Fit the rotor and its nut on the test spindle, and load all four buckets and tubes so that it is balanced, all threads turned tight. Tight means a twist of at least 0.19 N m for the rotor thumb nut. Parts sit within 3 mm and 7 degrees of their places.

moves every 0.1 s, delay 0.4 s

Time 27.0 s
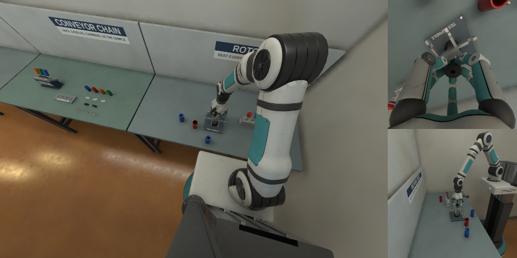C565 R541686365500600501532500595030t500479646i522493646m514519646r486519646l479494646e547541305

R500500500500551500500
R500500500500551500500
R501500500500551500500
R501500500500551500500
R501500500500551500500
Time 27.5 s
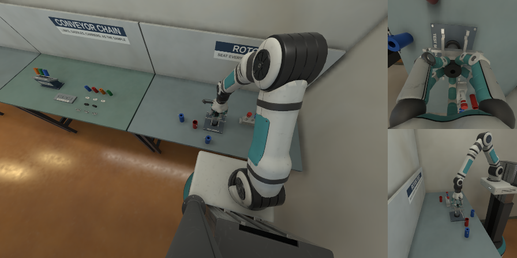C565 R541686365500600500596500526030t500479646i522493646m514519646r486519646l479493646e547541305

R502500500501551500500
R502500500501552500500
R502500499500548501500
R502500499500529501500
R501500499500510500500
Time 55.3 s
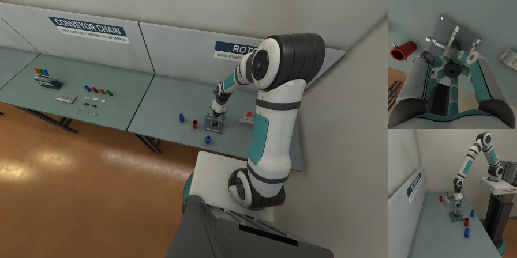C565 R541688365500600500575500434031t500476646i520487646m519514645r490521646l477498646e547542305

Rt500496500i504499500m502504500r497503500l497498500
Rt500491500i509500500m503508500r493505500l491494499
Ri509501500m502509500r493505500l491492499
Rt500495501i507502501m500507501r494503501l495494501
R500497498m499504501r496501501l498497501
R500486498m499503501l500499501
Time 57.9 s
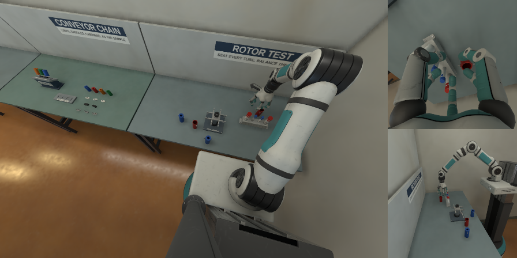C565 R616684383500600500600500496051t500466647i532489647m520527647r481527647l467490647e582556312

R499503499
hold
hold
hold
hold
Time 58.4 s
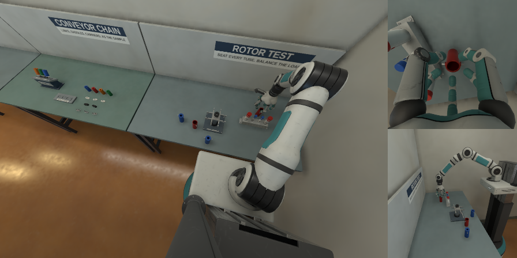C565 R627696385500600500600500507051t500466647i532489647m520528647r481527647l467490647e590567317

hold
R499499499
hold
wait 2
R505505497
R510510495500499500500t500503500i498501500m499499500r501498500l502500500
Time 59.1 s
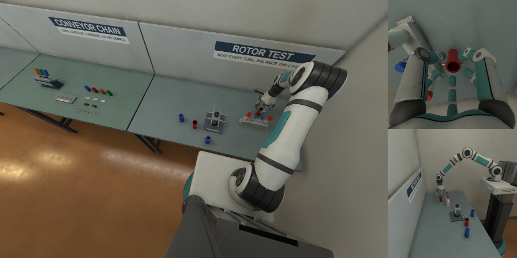C565 R627696386500600500600500506051t500466647i532489647m520528647r481527647l467490647e589567317

R509512495t500506500i495502500m497496500r503495500l506501500
R504511498t500506500i495502500m495493500l509502500
R500507499t500506500i495502500r503495500l505502500
Rt500506500i495502500r503495500l506502500
Ri495502500m497496500r503496500
Rt500503498i496501498m497496498r503497498l505502498
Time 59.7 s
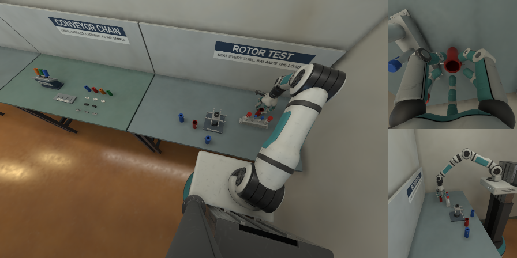C565 R630701384500600500600500507045t500470647i529491647m519526647r482524647l470490647e592571318

Rt500506496i492502495m494492495r505493495l509503495
hold
Rl508502496
Rt500506497i492503496l508502496
R500496499t500507497r505493496
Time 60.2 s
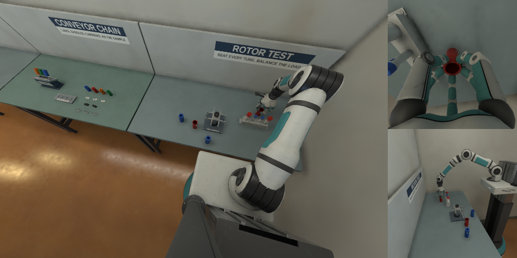C565 R630702384500600500600500507035t500475647i525492647m515521647r485520647l476492647e592571318

R498486499l509502496
R493474498501499500500
R478470498501497500500
R463472498500496500500t500507497i490503496m495491496r506492496l510502496
R453477499499495500500t500509496i489503495m494490495r506491495l512502495
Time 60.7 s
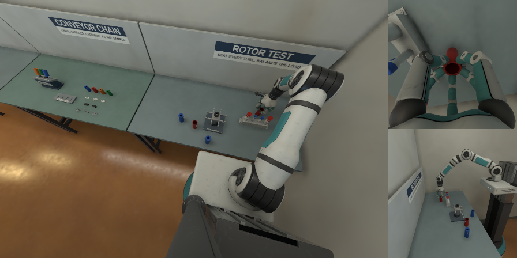C565 R629700384500600500600500507033t500475646i524493646m514520646r486519646l477493646e591570317

R450481498499495501500t500510496i487504494m493489494r507489494l513503494
R450483496500494501500
R450483493500494500500
R451482490500495500500m494489494r507490494
R452482486500495501500
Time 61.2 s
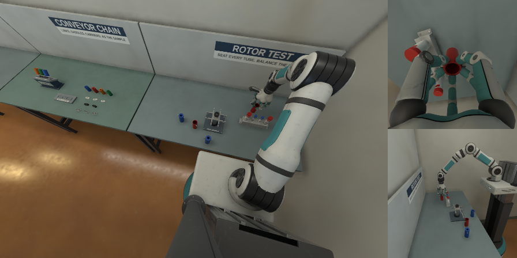C565 R610686384500600500599500515032t500475646i524492646m514520645r486519646l477493646e580556313

R454483482500494501500
R455483478500494501500
R456483475500495501500
R458483473499495500500
R460485473499494500500
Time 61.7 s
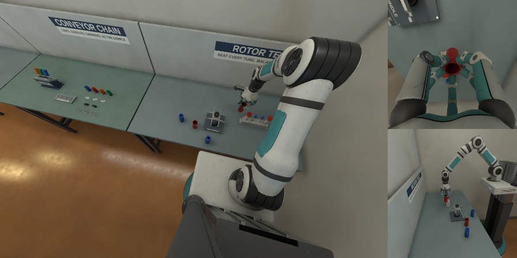C565 R585678379500600501597500525032t500475646i524493646m514519645r486519646l477493646e568546308

R463488474500495501500
R473499481500497501500
R485508489500498501500
R495508495t500510495i488504494l513502494
R499502498
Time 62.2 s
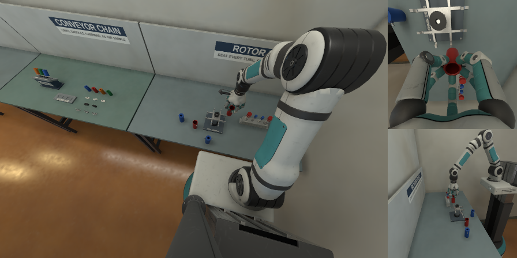C565 R561670366501600500594499535032t500475646i524493646m514519645r486519646l477493646e557535296

hold
hold
hold
hold
R502499499
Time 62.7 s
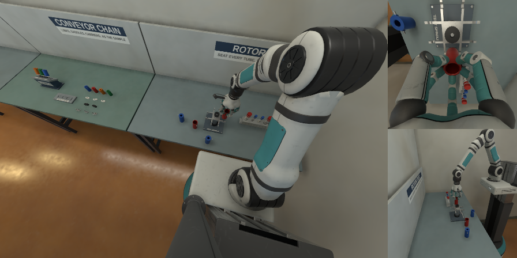C565 R555672362500600501593500537032t500475646i524493646m514519645r486519646l477493646e554533293

hold
R502499499
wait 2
Rm495489495
R501504499
R501513499500499500500
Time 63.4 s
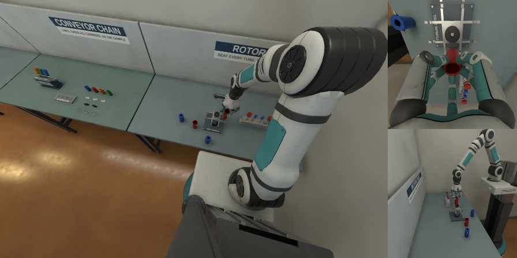C565 R555672362500600501593500537032t500475646i524493646m514519645r486519646l477493646e554533293

R501521499
R501527499
R500527499
R500521499
R501516498
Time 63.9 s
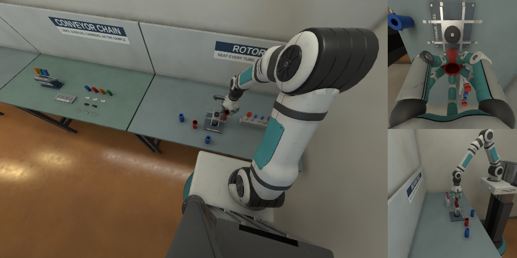C565 R555678362500600500592500538032t500475646i524493646m514519645r486519646l477493646e554536298

R501512498
R501509499
R500508499
R500506499
hold
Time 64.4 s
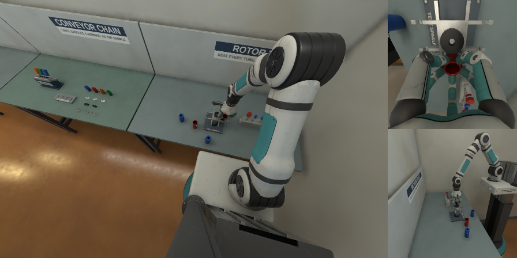C565 R555689362500600500592500538032t500475646i524493646m514519645r486519646l477493646e554542305

hold
Rt500508496i490503496m496491496r505493496l510501496
R501499499t500503499i497501499m499497499r502497499l503500499
Rt500499500i501500500m500501500r500501500l499500500
Rm500501500
Rm501501500r499501500l499500500
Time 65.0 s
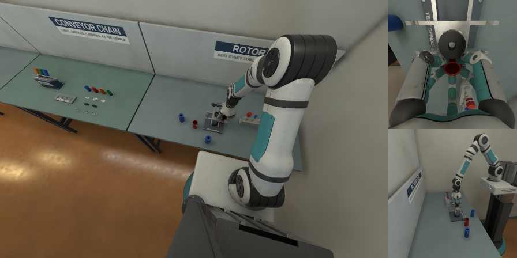C565 R555692362500600500592500538032t500475646i524493646m514519645r486519646l478493646e554543307

Rt500499500i500500499m501501500l499500500
Rt500497500i502499500m502503500r498502500l497499500
Rt500493500i507498500m505507501r496506500l491497501
Ri507497500m506508501r496506500l490497501
Ri505498500m505507501l489496501
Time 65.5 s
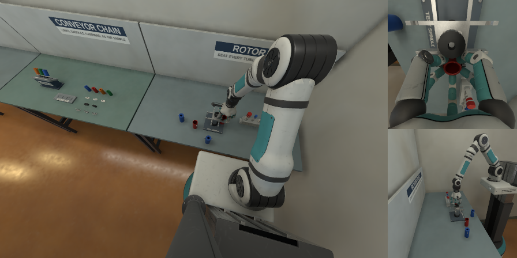C565 R555692362500600500592500538035t500473646i526492646m515520645r485521646l476492646e554543307

Rt500496501i504499501m503505501l491497501
Rm500501500
Rt500496501m499499501r499501501l499500501
Rt500495501i503499502m499498500l503501500
Rl504501500
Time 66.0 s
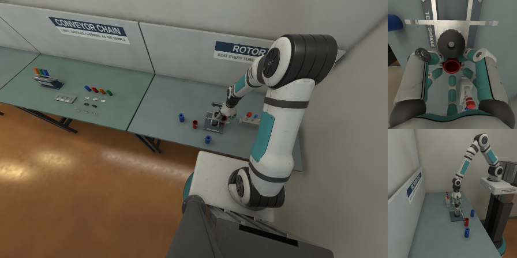C565 R555692362500600500592500538050t500468646i532490646m521528646r481526646l467490646e554543307

hold
Rt500496501
Rt500497501
hold
Rt500498501l501500500
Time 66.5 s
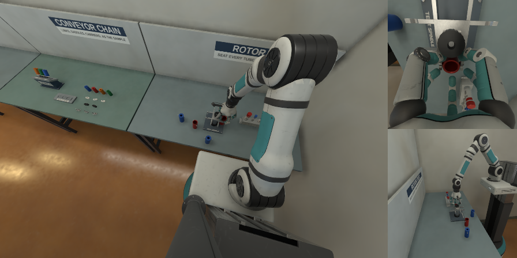C565 R555692362499600501592500538052t500466646i532490646m520528647r480528647l466489647e554543307

hold
Rt500499501i504499502
R501493498
R501480498
R498467496500496499500t500501500i499500499
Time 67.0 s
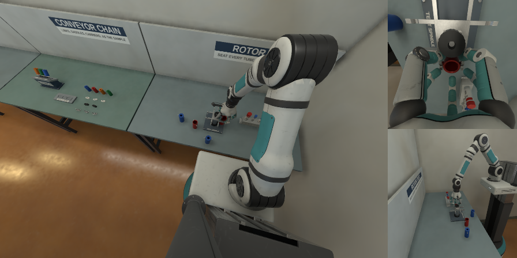C565 R555692362499600501592500538053t500465647i532490646m520528647r480528647l467489647e554543307

R494459491500490500500t500502499
R488469483500481500500i497501498
R482490474500470500500
R477507470500463500500i499500500
R476516469500462500500
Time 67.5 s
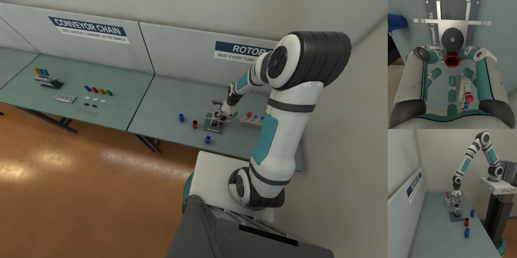C565 R554682361500600500590500543053t500464647i534489648m520527647r480528647l468489647e553536297

R477519468500462500500
R478520468500462500500
R477520468500462500500
R477520468500461500500
R478518470500463500500
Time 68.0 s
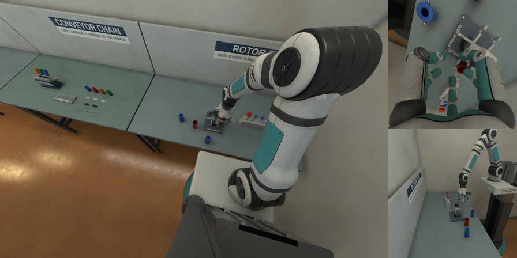C565 R544680349500600501555499583052t500466646i532490647m520527647r480528647l468489647e549532292

R479517472499466500500
R484513478499473501500
R490509485500482501500
R495504491500491500500
R498501496500497500500
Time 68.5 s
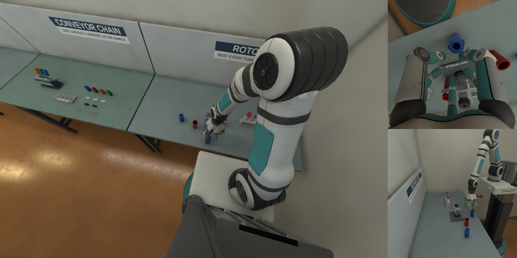C565 R531691332500600501485499599052t500466646i532489647m520527647r480528647l468489647e541534294

hold
R501499499
hold
R502503502500499500500
R503509508500498500500i499500500r501499500
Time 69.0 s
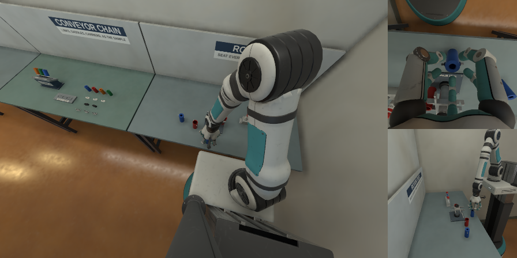C565 R525696325500600500456500590052t500466646i532489647m520527647r480528647l468489647e536536295

R502512509t500503500i496501500m498497500r503496500l503501500
R501512505t500507500i493502500m496494500r505494500l507503500
R501508500t500510500i495502500m494492500r504495500l510503500
R501503498t500505500i495502500m497496500r504495500l505502500
Rt500505500i495502500m497496500r503496500l505502500
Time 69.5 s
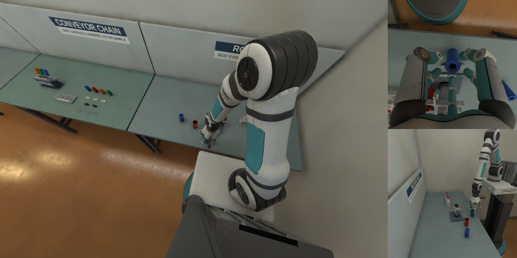C565 R526699327500600500454500589052t500466646i532490647m520527647r480527647l468489647e536539300

R501499499t500502499i496501498m498497498r502496498l503501498
Rt500505498i492502496m495493496r505493496l508502496
Rt500506496i490503494m494491494r506491494l510503494
Rm495492496l509502496
Ri491503496r505493496l508502497
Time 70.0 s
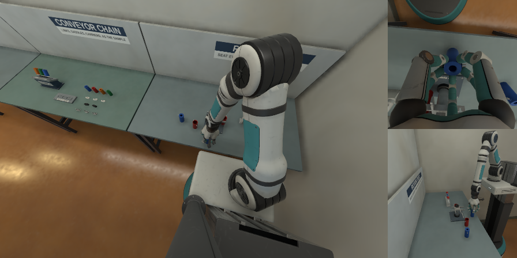C565 R526702328500600500454500589036t500474647i525492647m515521647r485521647l475492647e535541302

hold
hold
Rr505494496
hold
hold
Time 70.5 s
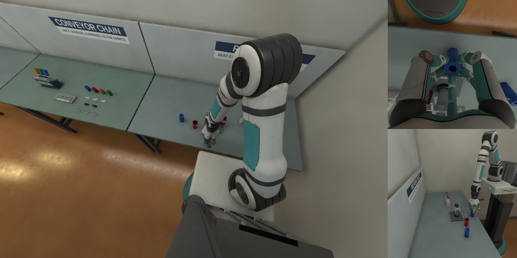C565 R526702328500600500454500589033t500475646i524492646m514520646r486519646l477493646e535541302

R501496499
R501485500
R501472501
R504461506l508501496
R506454513t500507497i490504495m495491496r506493496l509501496
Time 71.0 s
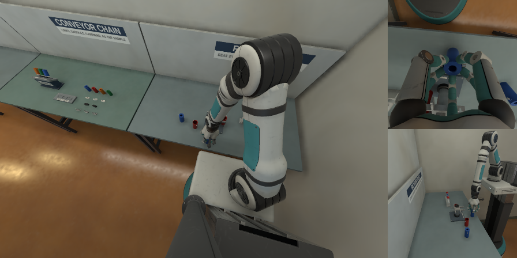C565 R526702328500600500454500589033t500475646i524492646m514520646r486519646l477493646e535541301

R508454521500501500500t500508496i488504494m494490495r507492495l511502495
R511458527500502500500t500510496i487505493m493489494r508491494l512502494
R512463532500502500500
R513466536500502500500t500509496
R514468538500503500500i487504494
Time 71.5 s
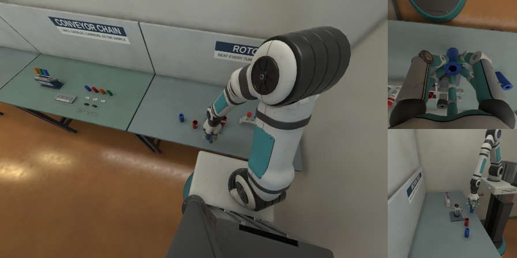C565 R528683333500600501454500589032t500475646i524492646m514520646r486519646l478493646e543530285

R515470539500503500500
R516473540500502500500
R516476541500502500500
R517486543501503500500
R516499542501503499500
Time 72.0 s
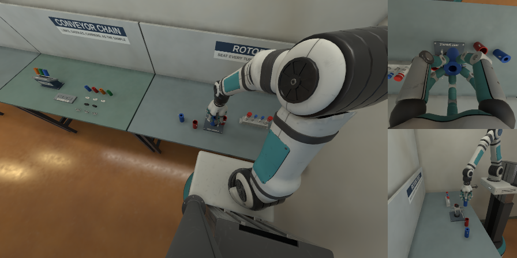C565 R535664352500600500459500591032t500475646i524492646m514520646r486519646l478493645e547528282

R513519533500502499500
R508534521
R504534509501501500500
R502525501
R501512498
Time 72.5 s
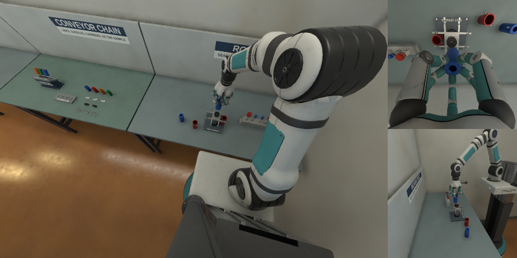C565 R543658375500600500463500593032t500475646i524492646m514520646r486519645l478493645e549535296

Rt500509496i486504494m494488494l512501495
hold
hold
hold
hold
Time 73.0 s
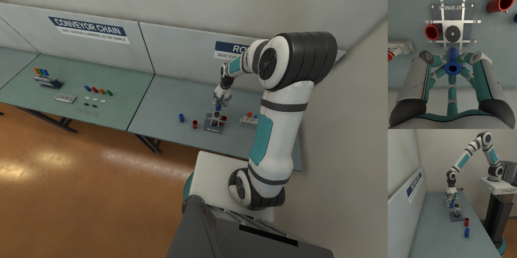C565 R545672379500600500464500593032t500475646i524492646m514520646r486519645l478493645e550540303

hold
Rt500510495i486505493r508492495
hold
hold
R501508499500499500500
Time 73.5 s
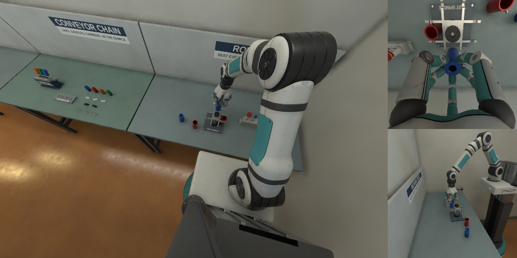C565 R545672379500600500464500593032t500475646i524492646m515519646r486519645l478493645e549540304

R501519499
R501525499
R500527500
R500524499
R500518498
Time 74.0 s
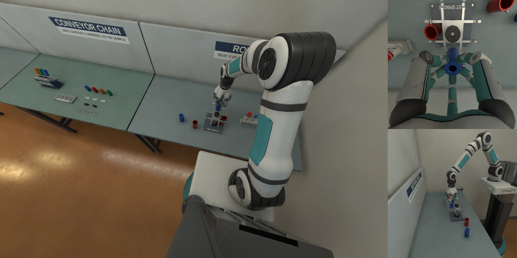C565 R545675379500600500463500593032t500475646i524492646m515519646r487519646l478493645e549542306

R501513498
R501510499
R501508500r507492495l511500495
R501507499
R501503498
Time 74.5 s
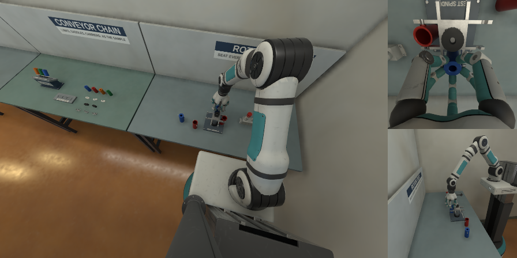C565 R545688379500600500463500593032t500475646i524492646m515519646r487519646l478493645e549549313

hold
hold
hold
hold
Ri485505492r507492496
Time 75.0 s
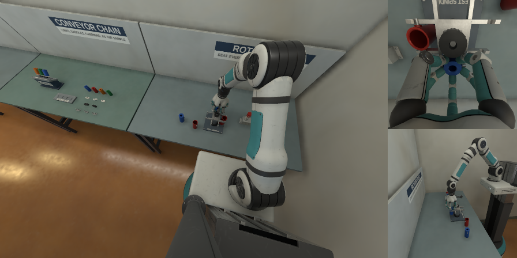C565 R545692379500600500463500593032t500475646i524492646m515519646r487519646l478493645e549550314

hold
hold
hold
hold
hold
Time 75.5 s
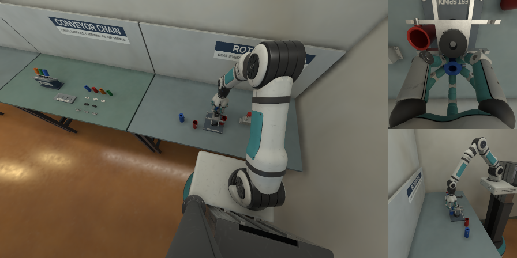C565 R545692379500600500463500593032t500475646i524492646m514519646r486519646l478493645e549550314

hold
hold
hold
hold
hold
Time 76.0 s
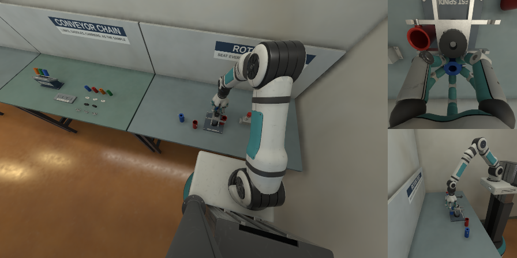C565 R545692379500600500463500593032t500475646i524492646m514519646r486519646l478493645e549550314

hold
hold
hold
Rt500511495l511499496
R500500499t500507497i491503496m496493497r504495497l507499498
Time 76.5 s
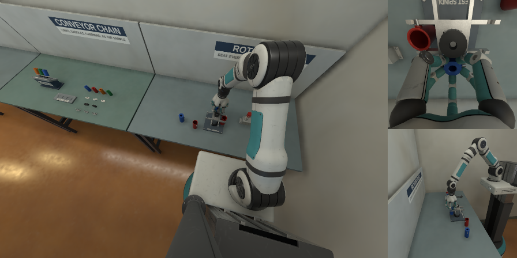C565 R545692379500600500463500593032t500475646i524492646m514519646r486519646l478493645e549550314

R500499499t500501500i498500500m499499500r501499500l501500500
Rt500499500i501500500m500501500r500501500l499500500
Rm501501500r500501500
Rt500500499i500500499
R501499499t500499500i501500500m501501500r499501500l499500500
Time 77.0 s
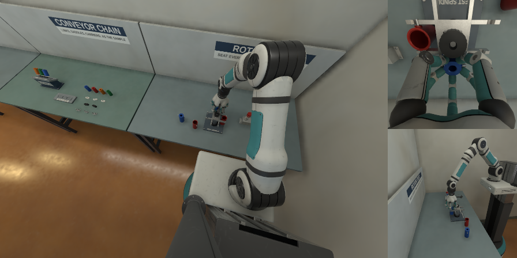C565 R545692380500600500463500593032t500475646i524492646m514519646r486519646l478492646e549550315

Rt500496499i504499499m503504500r498503499l495499500
Rt500493500i506498500m505508501r495507500l491497501
Rm506508501
Rt500495501m504507501
Rt500497501m503505501
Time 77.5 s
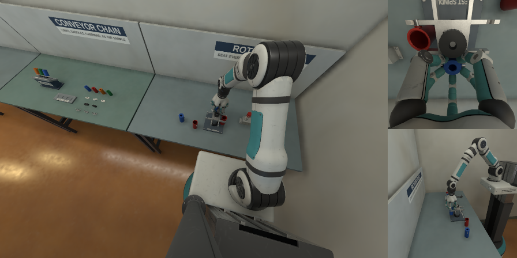C565 R545692380500600500463500593035t500473646i526492646m515520645r485520647l477492645e549550314

Rt500497501m501502501r499501500
Ri502500501m500499500
Rm499498500
Rt500497502
Rt500497502
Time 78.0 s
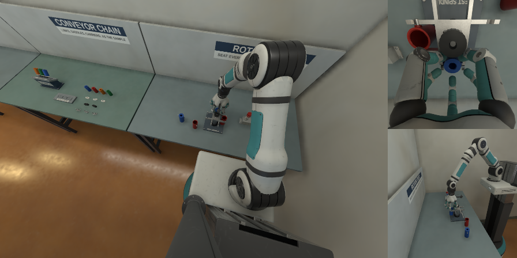C565 R545692380500600500463500593052t500467646i531490646m521529646r481527647l468489646e549550314

Ri503500501
hold
Rt500497501
hold
Ri503500501
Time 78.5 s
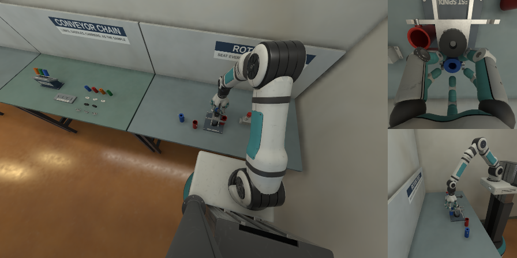C565 R545692380500600500463500593052t500466647i532490646m520528647r480528647l468489646e549550314

hold
hold
hold
hold
R501498498
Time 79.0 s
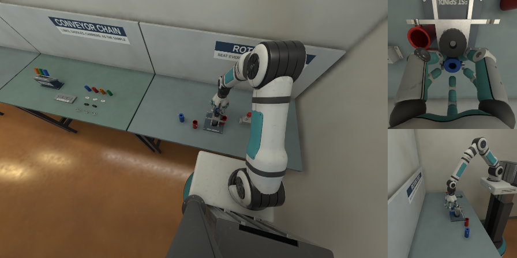C565 R545692380500600500463500593052t500466647i532489647m520528647r480528647l468489646e549550314

R501487498
R500473499501499501500t500499500
R498459498501495501500t500502499i499500499
R495452495500490500500
R487463491500478499500
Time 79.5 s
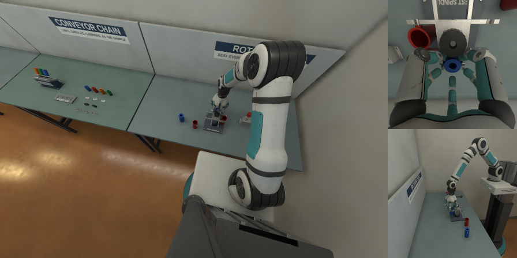C565 R545691379500600500463500593053t500464648i533490647m520528647r480528647l468489646e549549313

R480480488500466500500i499500500
R477496488499460500500
R477506487499460500500
R477512486500460500500
R477514486501460500500
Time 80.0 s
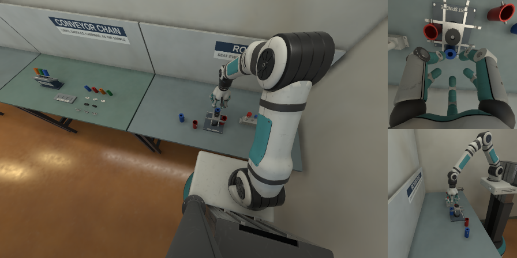C565 R542672378500600501447499584052t500465647i533490646m520528647r480528647l468489646e548540303

R477515486500460500500
R477515486500460500500
R477515486500460500500
R477515486500460500500
R477515487500460501500
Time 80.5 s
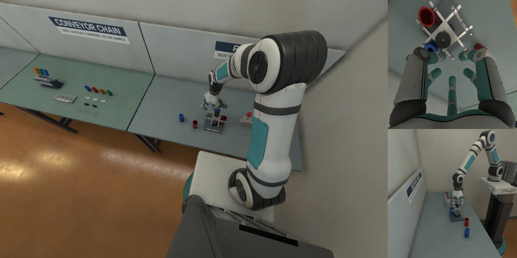C565 R527676370500600500401500516052t500465647i532490647m520528647r480528647l468489646e541540302

R477515486500461501500
R478516486500462500500
R480517487500464500500
R486519491500474501500
R493519495500486501500
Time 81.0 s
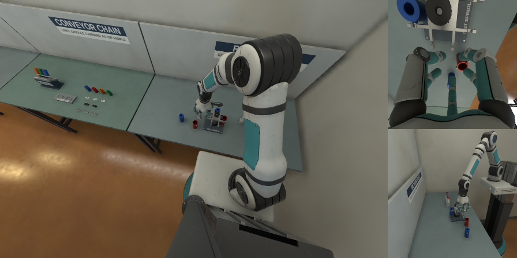C565 R515684364500600500414500449052t500465647i532490647m520528647r480528647l468489646e535542303

R498512497501494500500
hold
hold
hold
hold
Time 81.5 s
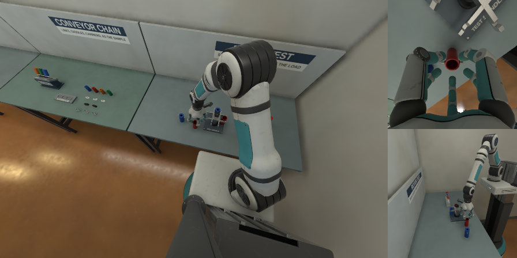C565 R506696359500600500455500411052t500465647i532490647m520528647r480528647l468489646e528548307

hold
hold
hold
hold
hold
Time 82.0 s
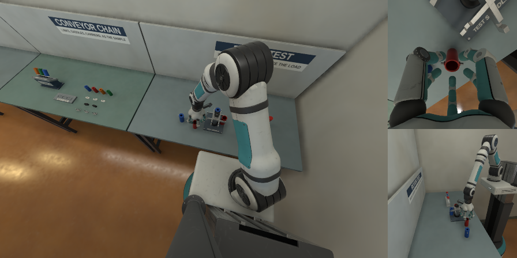C565 R506696359500600501455501411052t500465647i532490647m520528647r480528647l468489646e528548307

hold
hold
hold
hold
hold
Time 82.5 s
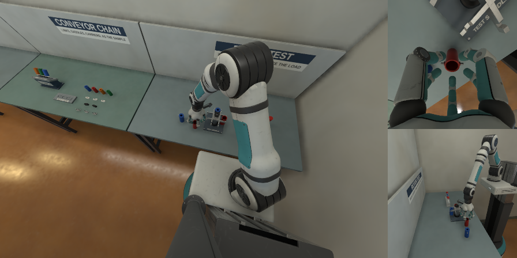C565 R506696359500600501455501411052t500465647i532490647m520528647r480528647l468489646e528548307

hold
hold
hold
hold
hold
